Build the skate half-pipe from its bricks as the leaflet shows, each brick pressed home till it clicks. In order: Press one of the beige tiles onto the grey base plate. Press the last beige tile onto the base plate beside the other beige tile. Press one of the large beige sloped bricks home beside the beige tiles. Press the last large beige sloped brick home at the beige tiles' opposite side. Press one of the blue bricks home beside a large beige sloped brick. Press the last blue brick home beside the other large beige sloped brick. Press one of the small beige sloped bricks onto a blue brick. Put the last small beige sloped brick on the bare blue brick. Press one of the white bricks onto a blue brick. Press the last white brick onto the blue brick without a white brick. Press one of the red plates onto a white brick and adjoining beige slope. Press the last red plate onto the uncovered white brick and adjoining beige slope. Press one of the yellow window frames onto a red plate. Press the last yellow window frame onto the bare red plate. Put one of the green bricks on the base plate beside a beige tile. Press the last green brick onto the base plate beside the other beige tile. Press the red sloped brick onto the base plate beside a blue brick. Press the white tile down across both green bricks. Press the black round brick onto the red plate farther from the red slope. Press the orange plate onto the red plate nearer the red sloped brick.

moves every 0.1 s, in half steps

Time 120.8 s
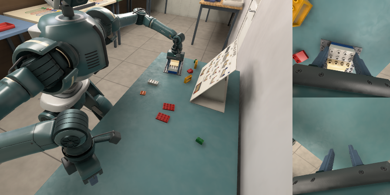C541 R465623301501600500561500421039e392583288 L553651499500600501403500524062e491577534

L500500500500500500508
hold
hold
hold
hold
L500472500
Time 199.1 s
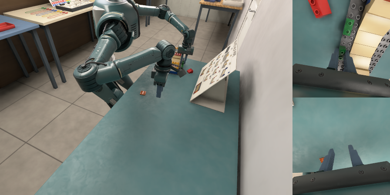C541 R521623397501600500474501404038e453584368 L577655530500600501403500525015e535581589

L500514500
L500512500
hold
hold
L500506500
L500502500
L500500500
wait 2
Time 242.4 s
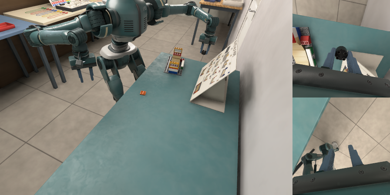C541 R431623417501600500409501459038e366585451 L610632530501600501590499456030e588575601

Re500502500 L422498450501472502500e517494468
L440512452501478502500
L461518459498482501500
L479516478
hold
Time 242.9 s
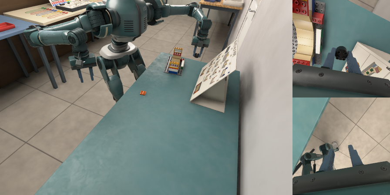C541 R431623417501600500409501459038e366585451 L596634519500600501596500474030e591575593

L500500500500500500500
hold
hold
B497497500
B493490500
B488483501
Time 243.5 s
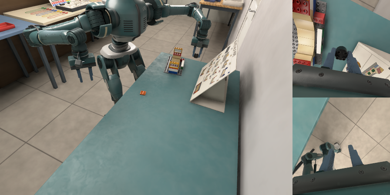C541 R430623417501600500409500459038e364585451 L595635519500600501596500474030e589575593

B484477501
L499498498 B480472501
B477468501
B475466501
B475465501
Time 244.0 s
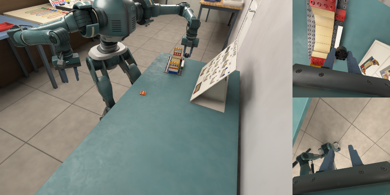C541 R411623415501600500409501458038e346585449 L576634518500600501597500474030e571575592

B476466501
B478468501
B480472500
B483477500
B488484500
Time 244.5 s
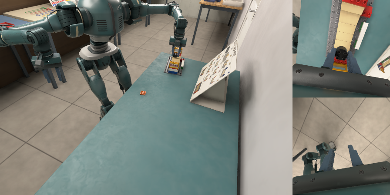C541 R392623413501600500409501458038e326585447 L556634516500600501597500474030e551575590

B493490501
hold
hold
hold
hold
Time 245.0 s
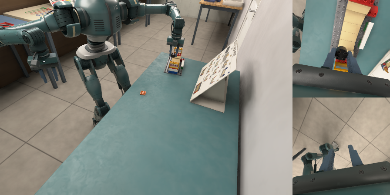C541 R389623413501600500409501458038e323585446 L554634516500600501597500474030e548575590

hold
L507500468
L514504438
L513520436
L508536457
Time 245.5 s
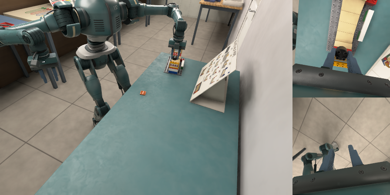C541 R389623412501600500409501458038e323585446 L556636507500600501597500474030e551576581

L505528479
hold
L500500500
hold
L500502500
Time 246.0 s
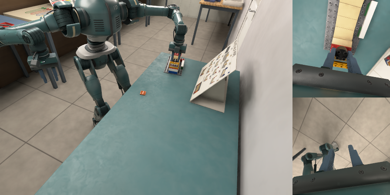C541 R389623412501600500409501458038e323585446 L556639504500600501597500474030e552577578

L498508497
L497512492
L496516491
L497514490
L498512494
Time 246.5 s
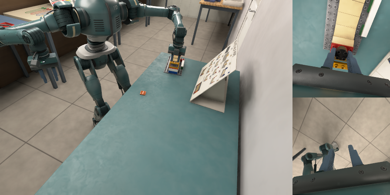C541 R389623412501600500409501458038e323585446 L556643502500600501597500474030e552579576

L500510497
L500512500
L500514500
L500518500
L500518500
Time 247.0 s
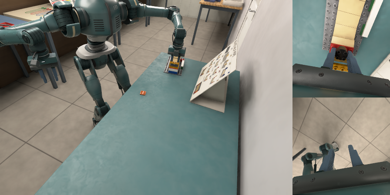C541 R389623413501600500409501458038e323585446 L556644502501600501597500474030e552579575

hold
hold
L500508500
L500500500
hold
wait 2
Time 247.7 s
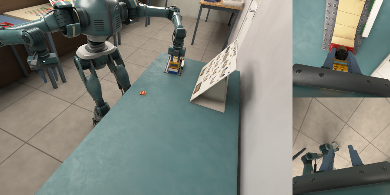C541 R389623413501600500409501458038e323585446 L556644502500600501597500474030e552579575

L500500500500500500510
L500500500500500500508
hold
hold
hold
hold
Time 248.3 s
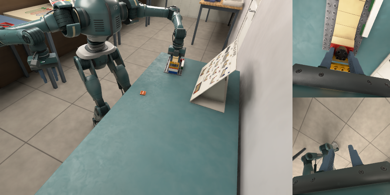C541 R389623412501600500409501458038e323585446 L556644502500600501597500474038e552579575

L500464500
L500428500500500500511
L500416500
L495428496500504500500
Re500498500 L481450477500514500500e504478478
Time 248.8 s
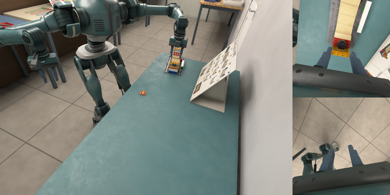C541 R389623413501600500409501458038e323585446 L555629502500600500596500474049e552575576

L464470457500526500500
L452486444501534502500
L447492437500538500500
L446498435500538500500
L446502435500538500500
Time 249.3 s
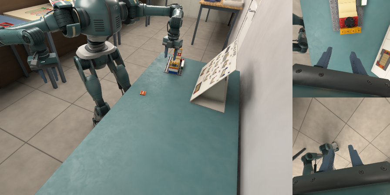C541 R389623412501600500409501458038e323585446 L542625486500600501582500443049e554573561

L446504435500538500500
L446506435500538500500
L446508435500538500500
L444512437498538501500
L445514438498536501500e478498429
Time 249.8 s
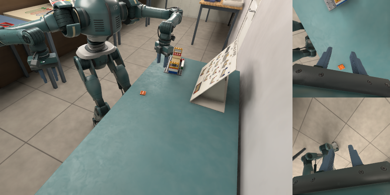C541 R389623412501600500409501458038e323585446 L528627468500600501558501418049e551574541

L447516437498536501500
L447518437500538500500
L448524439500538500500
L449528440498538501500
L451532442497536500500
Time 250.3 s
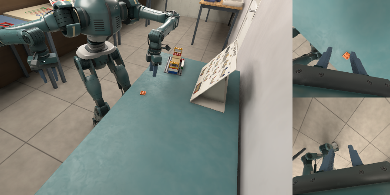C541 R389623412501600500409501458038e323584446 L516632453500600501529501404049e543576522

L452540444499536498500
L453546445500538500500
L460554452498538501500
L466562460498536501500
L478564474500534500500
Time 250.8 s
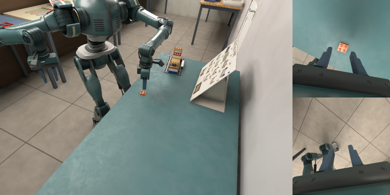C541 R389623413501600500409501458038e323584446 L504647439500600501492501400049e532583508

L488560484499530498500
L495538494497518500500
hold
hold
hold
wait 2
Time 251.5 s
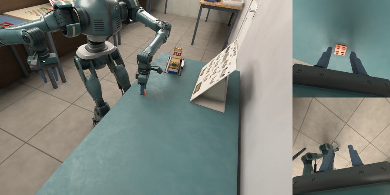C541 R389623412501600500409501458038e323584446 L503653437500600500481500402049e530587506

hold
L501500502
hold
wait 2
L498510501
L497522502501500502489
